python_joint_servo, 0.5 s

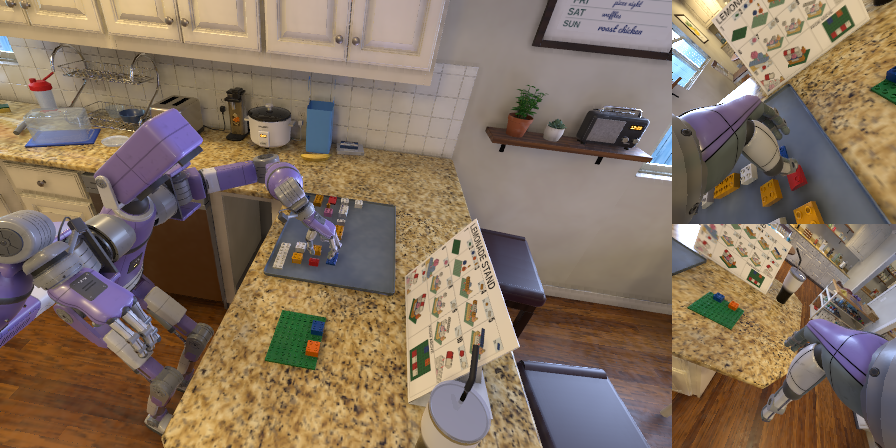R joints 140 80 -52 119 -84 108 -142, 382 -334 245, 0 0 -100, 100 0 0, 96, tips 15 -12 123, 21 106 124, 4 106 125, -13 107 122. L joints 126 49 -80 105 63 -84 62, 592 184 77, 2 -1 -100, -99 -12 -2, 40, tips 15 -19 124, 24 -75 125, 7 -74 125, -10 -40 66. Torso joints 338. Base. Camera 811 -610 782, -18 79 -58, 96 27 8
right.servo_j([2.448, 1.402, -0.910, 2.073, -1.458, 1.884, -2.471])
right.gripper.move(0.096)
right.move_thumb(0.015, -0.012, 0.123)
right.move_index(0.021, 0.106, 0.124)
right.move_middle(0.004, 0.106, 0.125)
right.move_ring(-0.013, 0.107, 0.122)
left.servo_j([2.206, 0.855, -1.393, 1.840, 1.092, -1.463, 1.091])
left.gripper.move(0.040)
left.move_thumb(0.015, -0.019, 0.124)
left.move_index(0.024, -0.075, 0.125)
left.move_middle(0.007, -0.074, 0.125)
left.move_ring(-0.010, -0.040, 0.066)
torso.move(0.338)
base.move(0.000, 0.000, 0.000)

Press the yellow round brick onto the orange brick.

right.servo_j([2.451, 1.400, -0.909, 2.072, -1.459, 1.887, -2.471])
left.servo_j([2.194, 1.178, -1.363, 1.895, 1.189, -1.368, 0.851])
